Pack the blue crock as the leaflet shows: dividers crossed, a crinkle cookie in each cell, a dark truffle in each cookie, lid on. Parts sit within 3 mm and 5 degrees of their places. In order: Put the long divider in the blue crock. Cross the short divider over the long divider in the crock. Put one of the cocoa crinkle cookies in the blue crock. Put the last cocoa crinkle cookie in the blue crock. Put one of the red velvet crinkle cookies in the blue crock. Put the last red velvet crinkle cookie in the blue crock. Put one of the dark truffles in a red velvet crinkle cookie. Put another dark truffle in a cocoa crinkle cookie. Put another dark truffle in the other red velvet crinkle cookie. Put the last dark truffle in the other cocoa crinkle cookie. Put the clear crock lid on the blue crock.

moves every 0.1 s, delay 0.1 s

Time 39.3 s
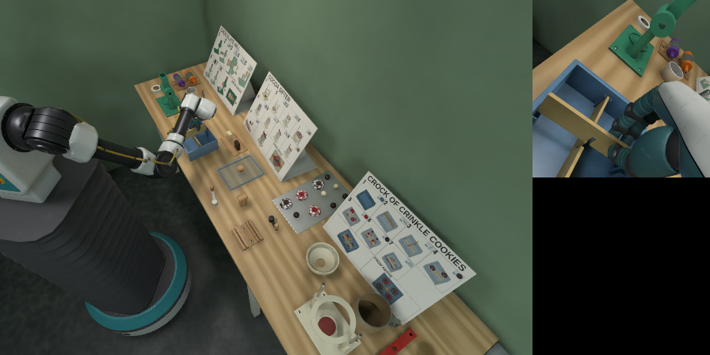C553 R421746508496600506440493580000t514540624i523554625m505554625r490543556l478542551e407701415

R500499499
R499501499499501499500
R499502498
R498503499500500499500
R499504499
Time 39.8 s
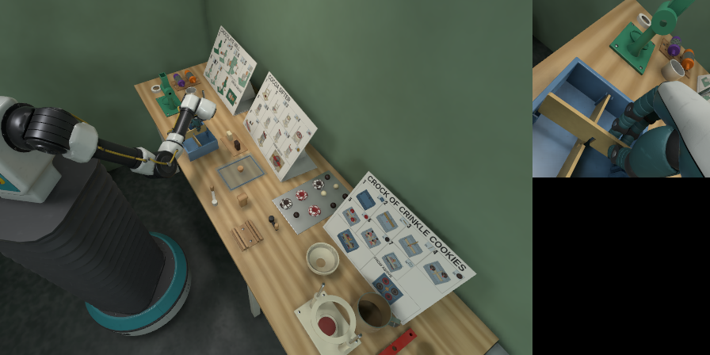C553 R421747508496600505441494580000t514540624i523554625m505554625r490543556l478542551e407701415

R499505499
R499504499
R499504499
R499504499
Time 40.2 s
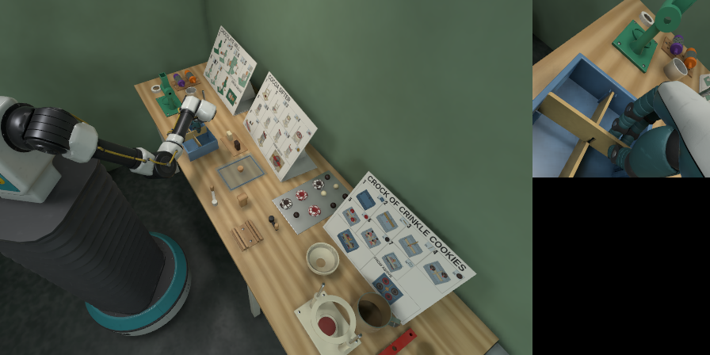C553 R421750508497600506441494580000t514540624i523554625m505554625r490543556l478542551e406702415

R499504499
R499504499
R499504500
R499504500
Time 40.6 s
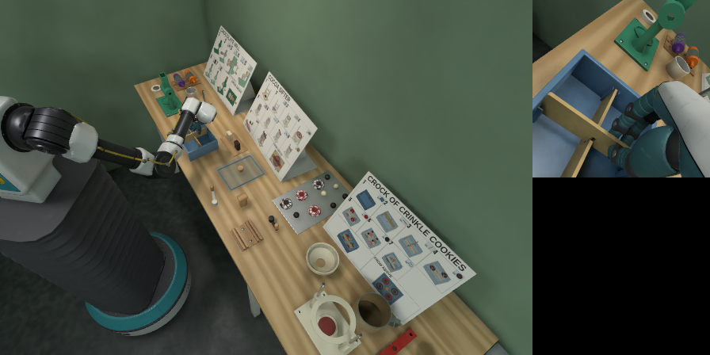C553 R421752508497600506441494580000t514540624i523554625m505554625r490543556l478542551e405702416

R499504499i499490496
R499504499
R499505499
R499504499
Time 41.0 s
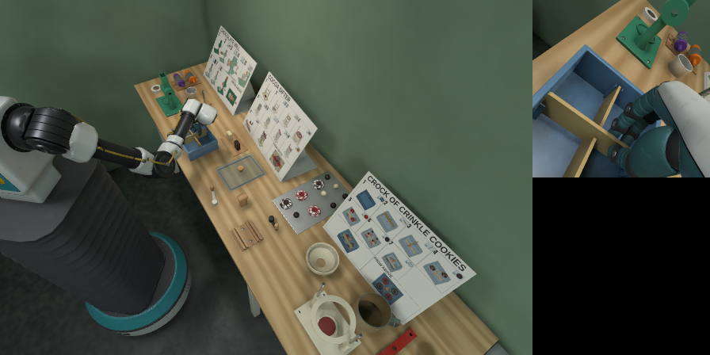C553 R421754508497600506441494580000t514540624i524554625m505554625r490543556l478542551e405702416

R499504499
R498504499
R498505499
R498505499
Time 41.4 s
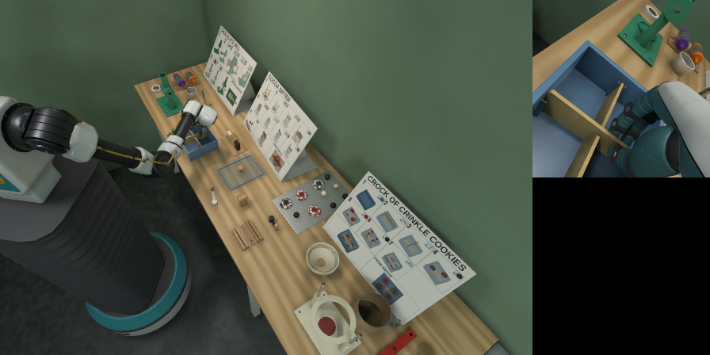C553 R421756508497600506441493580000t514540624i524554625m505553625r490543556l478542551e404702417

R499498499
hold
hold
hold
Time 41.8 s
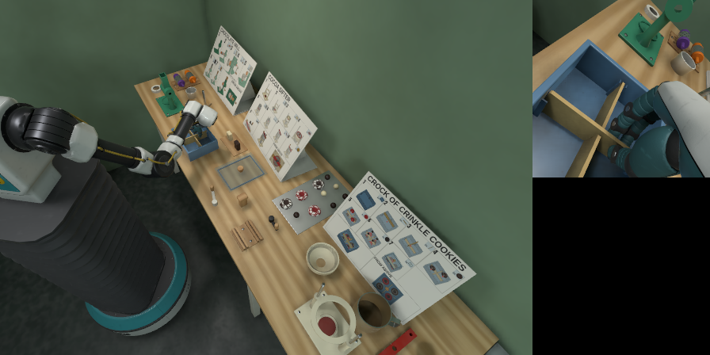C553 R421757508497600506441494580000t514540624i524554625m505553625r490543556l478542551e404702417

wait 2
R498493499
R498489499
hold
R499495499
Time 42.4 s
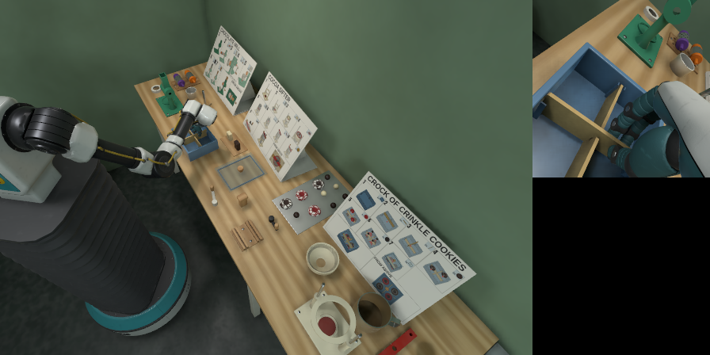C553 R421755508497600506441494580000t514540624i524554625m505553625r490543556l478542551e405702416

hold
hold
R499499499
R500500500499500500500
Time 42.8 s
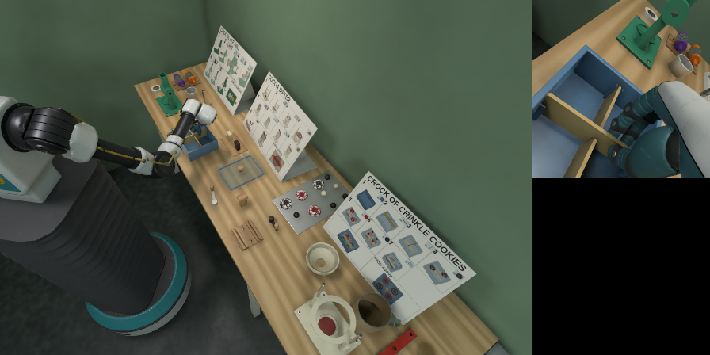C553 R421754508497600506441494580000t514540624i524554625m505553625r490543556l478542551e405702416

R499502501
R499502501
R499503500
R499503499
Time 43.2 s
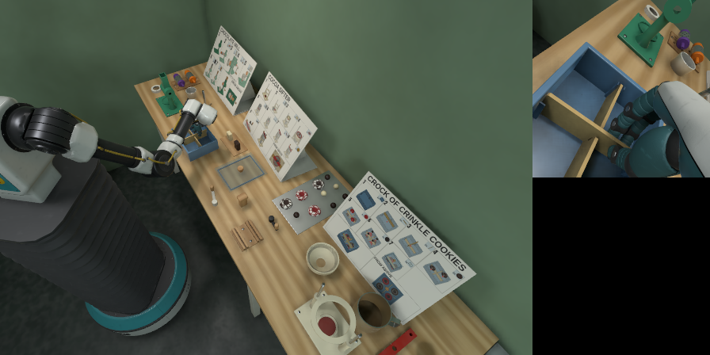C553 R421755508497600505441494580000t514540624i524554625m505553625r490543556l478542551e404702417

R499503499
R499503499500500499500
R499502500
hold
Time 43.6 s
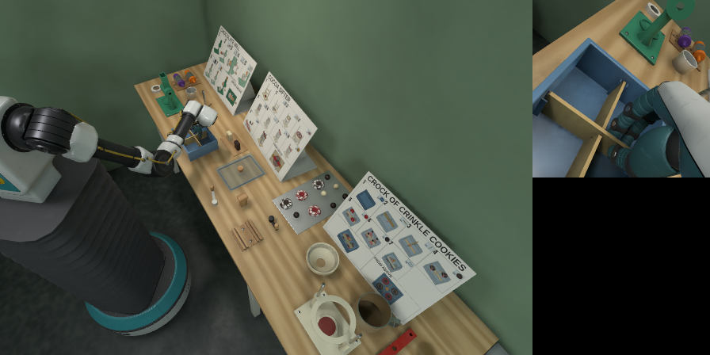C553 R421758508497600505441495580000t514540624i524554625m505553625r490543556l478542551e404702418

hold
Ri497490496m500492497
hold
R498499499t501513496i498492497m500494498
Rt500504499i500497499m500498499
Rt500499500i501501500m500501500
R499499499t500497500i500504500m499504500
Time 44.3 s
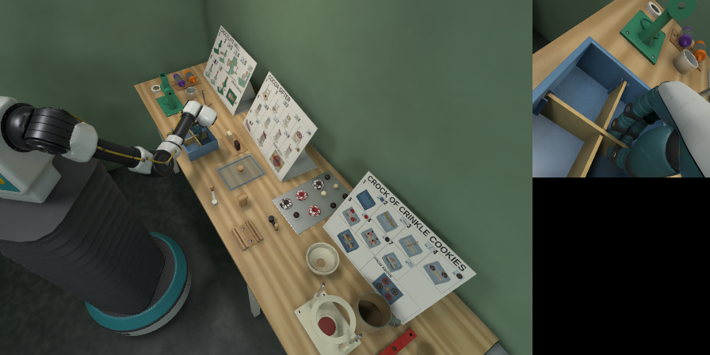C553 R421758508498600505441495580000t514539625i524554625m506553626r490543556l478542551e404702418

Rt500496500i500505500m499505500
Rt500495499i500506500m500506499r500500503l500498503
Ri500504500r500499504l500499503
Rt501498500m501502500r500498507l501498506
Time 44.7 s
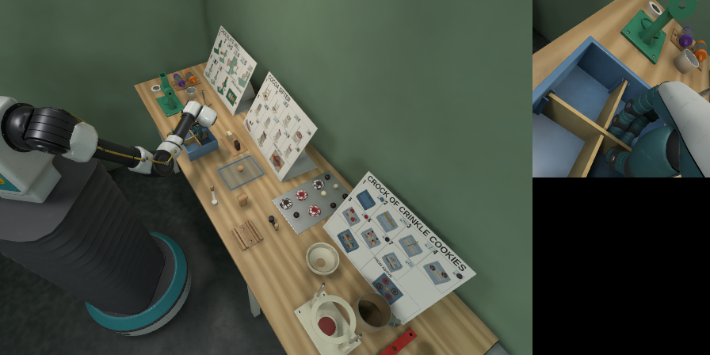C553 R421758508497600504441495580011t514534624i524560625m505560625r490543557l478541552e403702418

R499497499r500499504l501499503
R499495499r500501503l501498503
R499492499r500500502l500499503
R499487499
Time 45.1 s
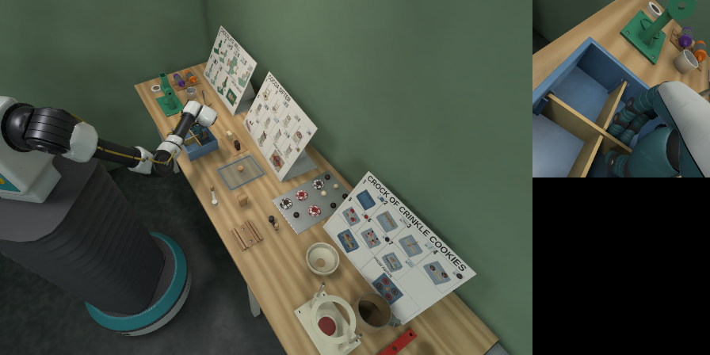C553 R421757508497600505441495580013t515533624i524561625m506561626r490541563l479539556e404702417

R499481500r500500502
R499476500r500499502
R499474499
R499473499l501500501
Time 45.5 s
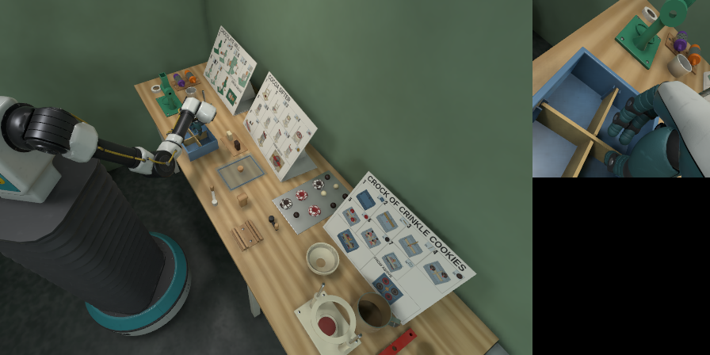C553 R421751508498600505441495580013t515533624i524561625m506561626r490541565l478539559e405702416

R499474499
R499482500
hold
hold
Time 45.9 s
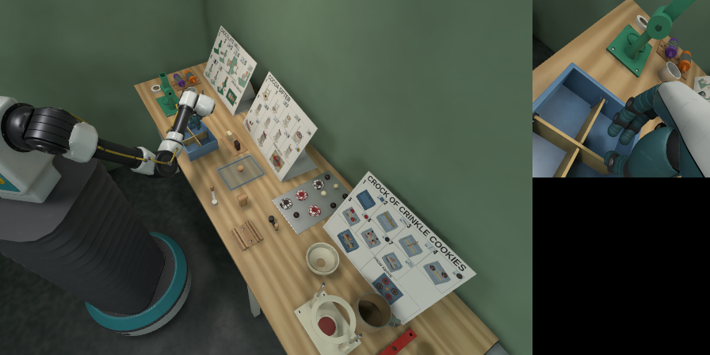C553 R421742508498600505441495580013t515533624i524561625m506561626r490540566l479539560e408701415

hold
Rt500499500i500502501m500500499
R499498499t500490502i499513503m499493494
Rt499474502i496529502m499482476
Rt500465500i493536498m500485462
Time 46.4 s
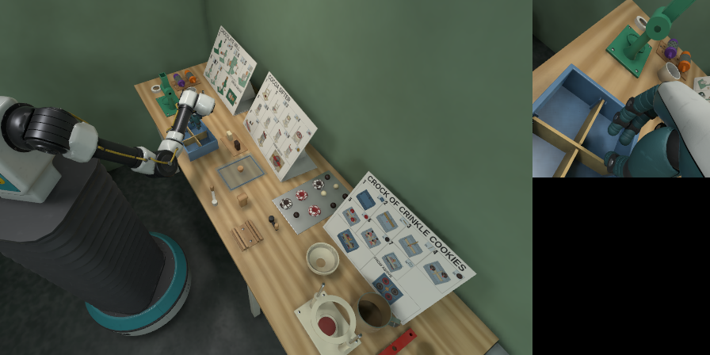C553 R421742508497600505441495580017t515530625i524565627m506559623r490540566l479539560e408701415

Rt500467497i494530496m501493462
Rt501478496i495516496m501499477
Ri497506498
Rt500496499m500500495
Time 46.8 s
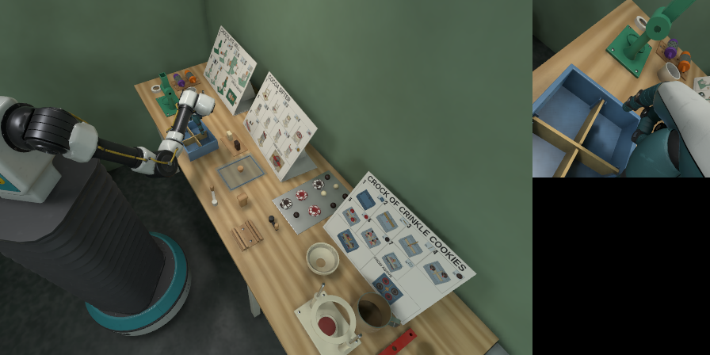C553 R421742508497600505441495580067t515492624i517604624m506544580r490540566l479539560e408701415

hold
R503498497500503500500t500515502i500485502
R513498493500509500500t500512502i500482502
R523498489500515500500t500514501i500485501
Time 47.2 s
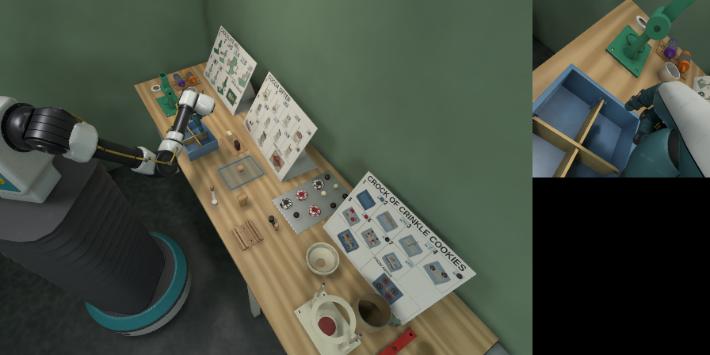C553 R422742508497600505442495581066t515491624i515602625m506544575r490540566l479539560e408701415

R529498486500519501500t500509500i500496500
R531499485501520501500t500509500i500496500
R531499485501520500500t500501500i500495500m500500499l500500499
R531498485500520500500t500499500i500499500l500501500
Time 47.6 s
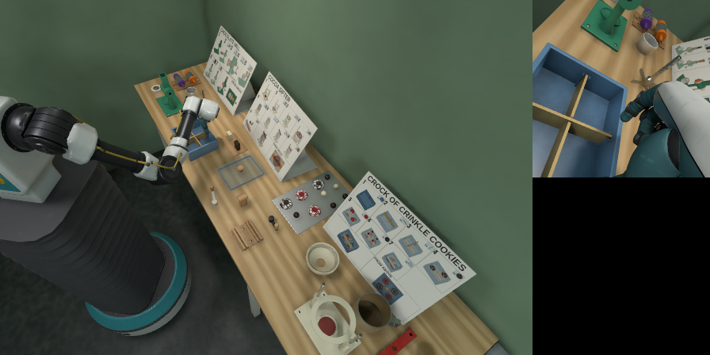C553 R432742503497600505462494592044t515507625i515587626m506544575r490540566l479539560e414699406

R531498484500520500500t500502500i500497500
R531498484500520500500t500511499i500491499m500500498r500500498l500500498
R532499483500521500500t500501500i499500500m500500501r499500500l500499500
R532498482500520500500t500499500i500503500m500500501
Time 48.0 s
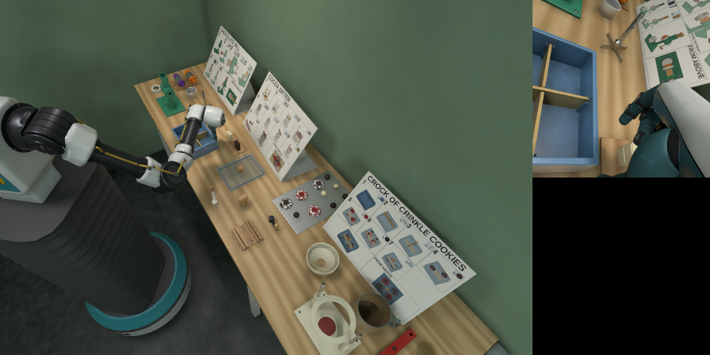C553 R447742496499600506492494600034t515513625i515579625m506544573r490540565l479539559e421695395

R533499481500520500500r500500501l500500501
R533498481500520500500
R533499480500521500500
R534499478499520500500
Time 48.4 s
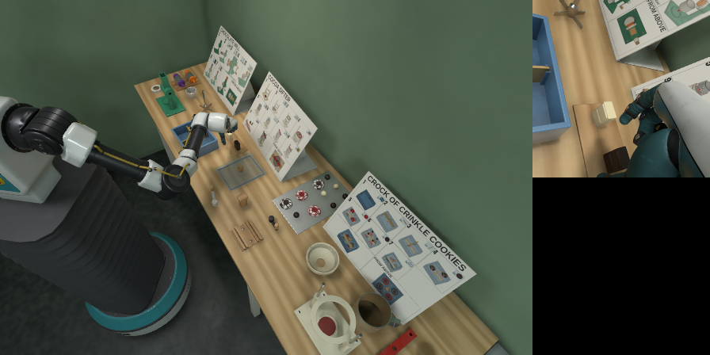C553 R460742489500600506520494598039t515509625i515584625m506544574r490540566l478539559e426690387

R534499477499520501500
R535498477500520500500
R535498476500520500500
R535499475499520500500
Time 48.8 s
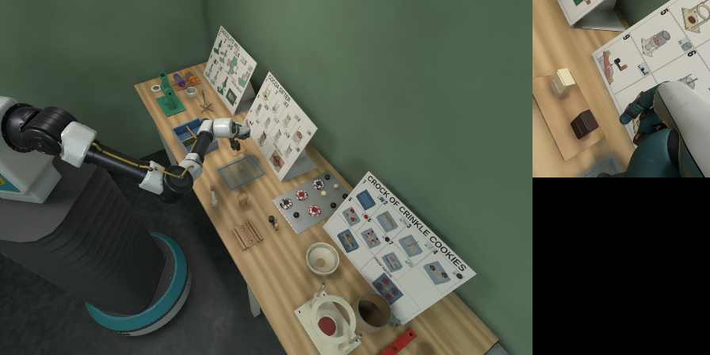C553 R472742481500600506543495590039t515509625i515584625m506544574r490540566l479539559e429686383

R536499473499521500500
R536499472499520500500
R536498471500520500500
R535498469500520501500
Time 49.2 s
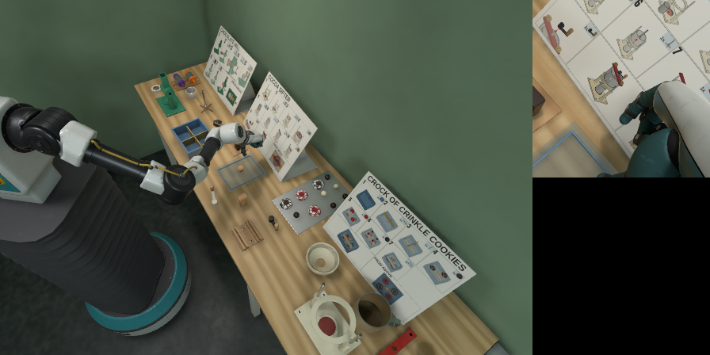C553 R487742470501600504566496575039t515509625i515584625m506544574r490540566l479539559e433680379

R534498467499520501500
R533498465499521500500
R531498463499521500500
R528498462499520500500
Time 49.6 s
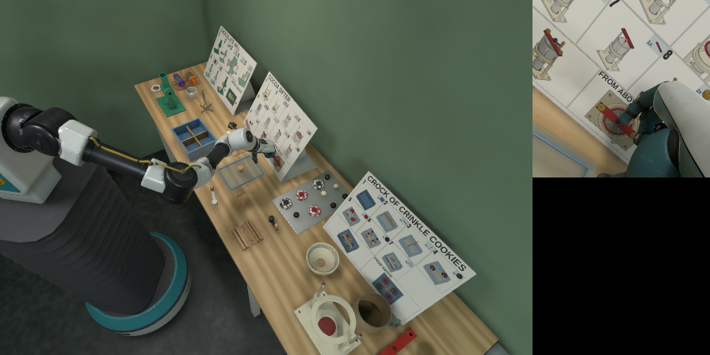C553 R501742457501600504584497554039t515509625i515584625m506544574r490540566l479539559e436674376

R526498460499520500500
R523498458499520500500
R521498457499520501500
R519499457499520501500
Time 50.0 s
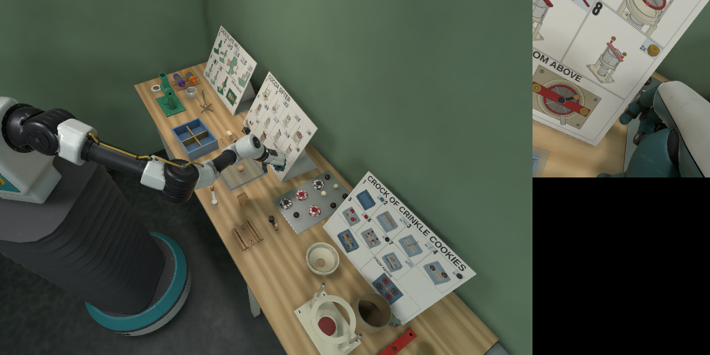C553 R512743442501600503596498529039t515509625i515584625m506544574r490540566l479539559e439666373

R516503457499521501500
R514507459499520500500
R512513462499519500500
R509517469499517500500
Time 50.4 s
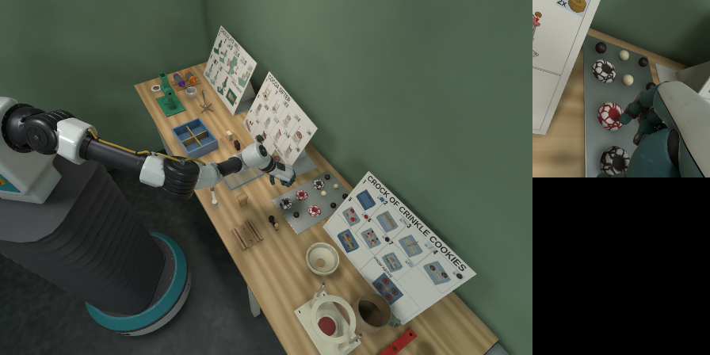C553 R519744425501600502600499502039t515509625i515584625m506544574r490540566l479539559e440661371

R505520479499515501500
R501519488499511501500
hold
R498502500499502499500
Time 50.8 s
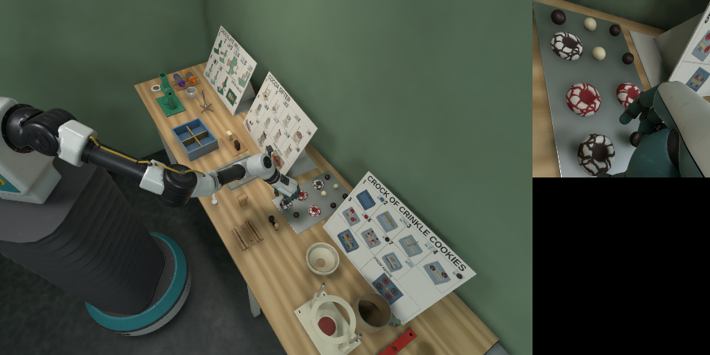C553 R522753415499600501598501481039t515509625i515584625m506544574r490540566l479539559e435674374

hold
hold
hold
hold
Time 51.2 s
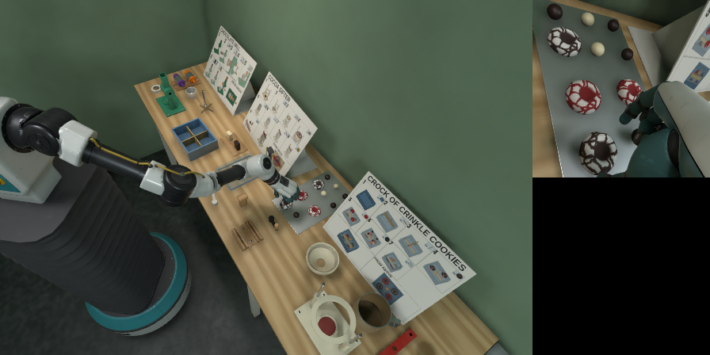C553 R522754415500600500598500480039t515509625i515584625m506544574r490540566l479539559e435676375

R498497500
R497497500
hold
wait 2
R501505499500500499500
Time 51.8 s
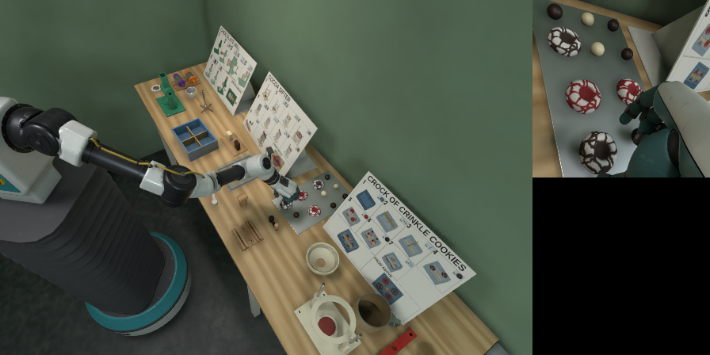C553 R522754415500600500598500480039t515509625i515584625m506544574r490540566l479539559e435676375

R502514498499500498500
R500520499
R499520500
R498515501
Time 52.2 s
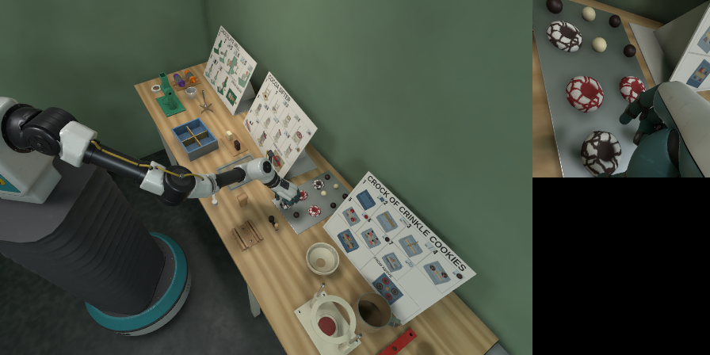C553 R523759415501600499598498480039t515509625i515584625m506544574r490540566l479539559e432682380

R497509500
R497502500
hold
Rt500500499
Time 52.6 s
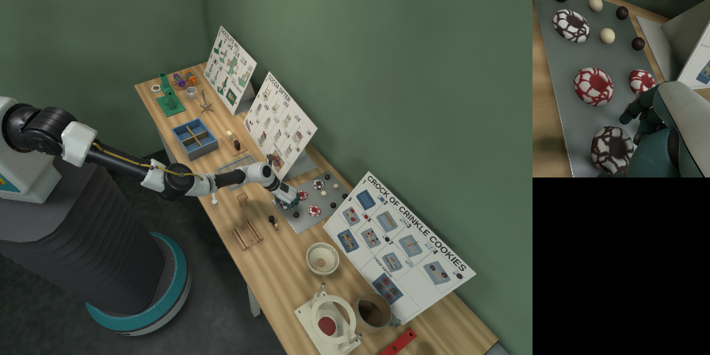C553 R523764415502600499598498480040t515509625i515584625m506544574r490540566l479539559e429686386

hold
hold
Rt500505500i500495500
hold
Ri500495500
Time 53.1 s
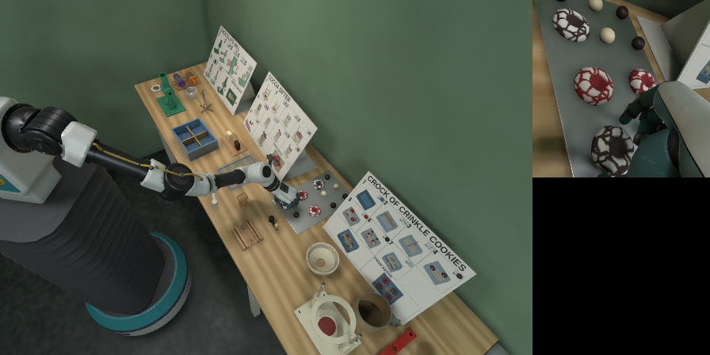C553 R523764415502600499598498480038t515510624i515581625m506544574r490540566l479539559e429686386

Rt500505500i500495500
Ri500495500
Rt500504500i500498500
Ri500497499
Rt500508500i500492499m500500497r500500497l501501498
R499493499t500509500
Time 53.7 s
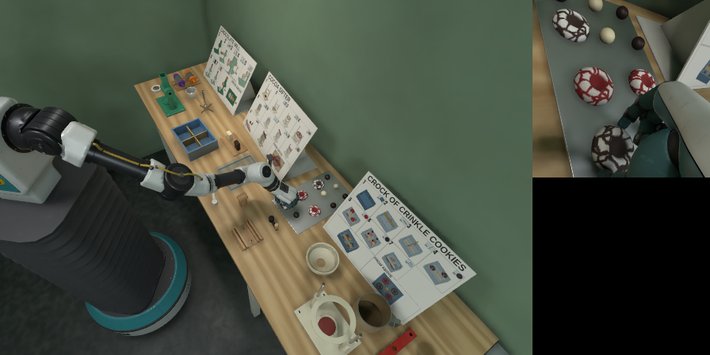C553 R523764415502600499598498480032t515513624i515577625m506544574r490540566l479539559e429686386

R499485499t501510499i501491499m500500497r500500497l501500497
R498473501t500510499i501491499m500500497r500500497l500500498
R496462504501501500500i501490499m500500497r500500497l500500498
R490457512m500500497r500500497l500500498
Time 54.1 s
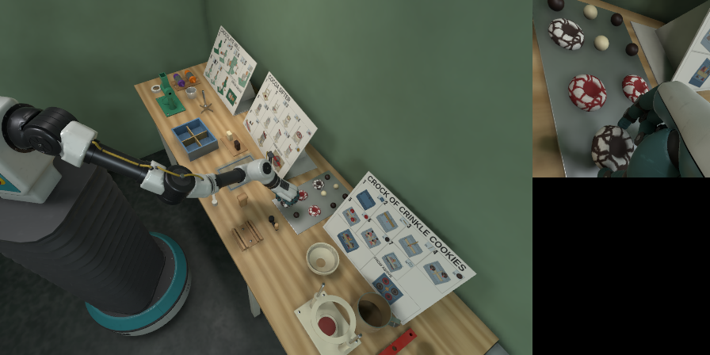C553 R523758415502600499598498479031t515514624i515576625m506544570r490540562l479540556e431682381

R481457525500502501500m500500497r500500497l500501498
R472466538
R467477546500502501500m500500497r500501497l500501498
R463488547500502500500
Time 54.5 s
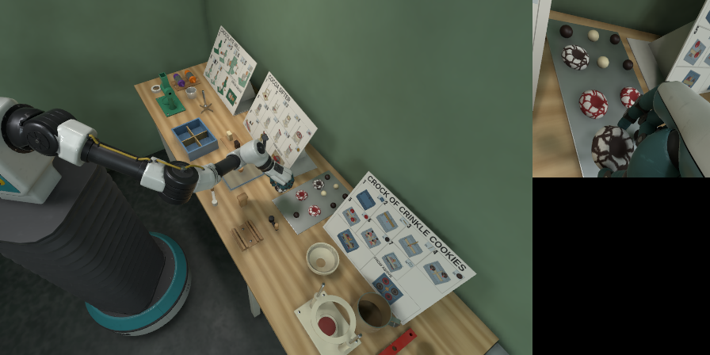C553 R516744426502600500597498477030t515514624i515576626m506544566r490540559l478541554e438669373

R459495546500503500500m500500497l500501498
R455498544m500501498r499501499
R453498540500502501500
R450498536
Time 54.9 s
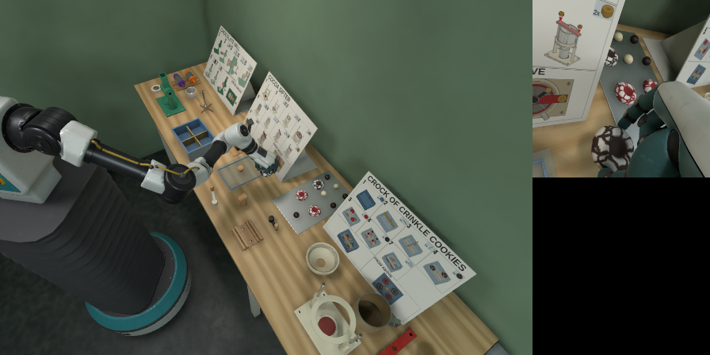C553 R500742444502600500597498474031t515514624i515576626m506544563r490541557l478542552e433681380

R448498533500502500500r500502499l500500499
R446499531
R446499529500502500500
R446499529500502501500
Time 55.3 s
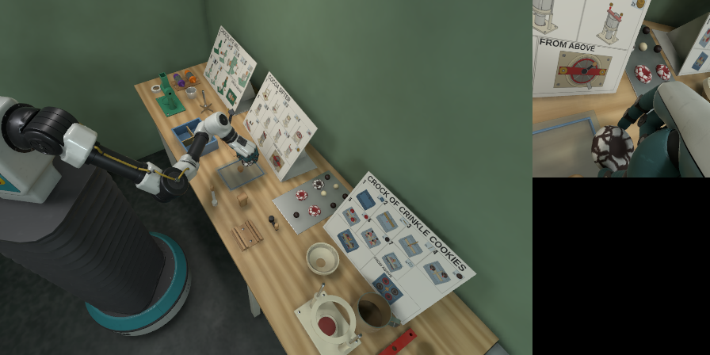C553 R478742458502600500596498472031t515514624i515576626m506545563r490543556l478542551e419697391

R446499529
R446499530500502500500
R447499531500502500500
R448498533
